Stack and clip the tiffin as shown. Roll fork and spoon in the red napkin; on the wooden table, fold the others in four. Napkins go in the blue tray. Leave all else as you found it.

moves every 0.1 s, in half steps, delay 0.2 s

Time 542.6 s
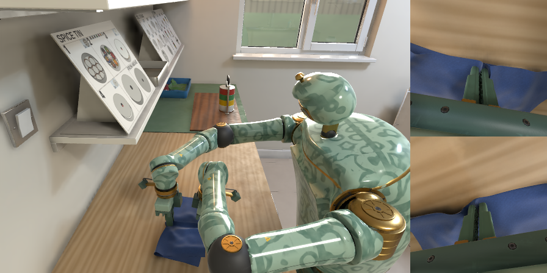C528 R474673410505600500515500599007e516617467 L500672406486599502485500401007e514614334

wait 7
L500508500
hold
hold
hold
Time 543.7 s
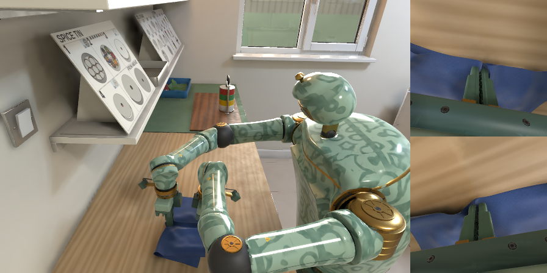C528 R474673410505600500515499599003e516617467 L500672406486599502485500401002e514614334

L502506498
L502504498500500500511
hold
L502502498500500500512
L500502496
hold
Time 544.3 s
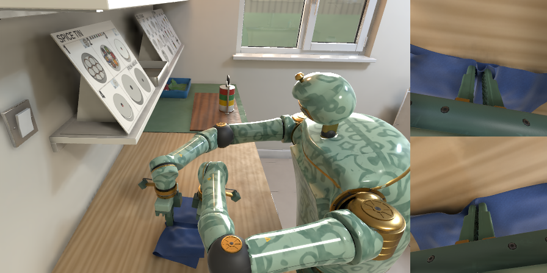C528 R474673410505600500515500599003e516617467 L500672406486599502485500401019e515614333

hold
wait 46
L502502500500498500506
hold
L500502498500500500506
